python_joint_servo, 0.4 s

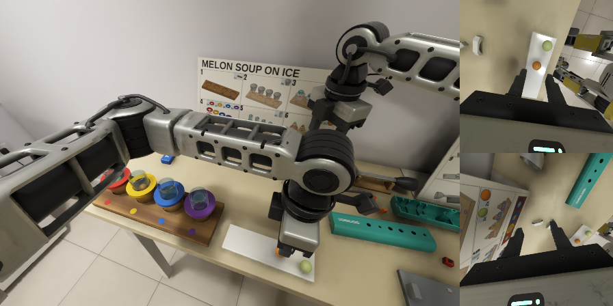R joints 97 31 -89 83 -85 95 -68, 503 -143 164, 0 -1 -100, -86 -51 0, 54. L joints 81 3 -87 108 82 -95 6, 291 -67 83, 0 0 -100, -99 16 0, 39. Torso joints 382. Base. Head 10 42. Camera 122 15 442, 73 13 -67, 17 -98 0
right.servo_j([1.685, 0.539, -1.556, 1.456, -1.486, 1.659, -1.188])
right.gripper.move(0.054)
left.servo_j([1.413, 0.050, -1.525, 1.885, 1.431, -1.651, 0.098])
left.gripper.move(0.039)
torso.move(0.382)
base.move(0.000, 0.000, 0.000)
head.move(0.176, 0.733)

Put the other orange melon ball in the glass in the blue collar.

left.servo_j([1.332, 0.054, -1.619, 1.857, 1.327, -1.578, 0.071])
